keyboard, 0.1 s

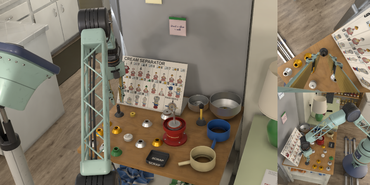R -221 1138 1718, 1 100 -1, 90 0 43, 38. Base. Camera 1992, -4 54 84, 100 8 0

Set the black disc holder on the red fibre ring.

-
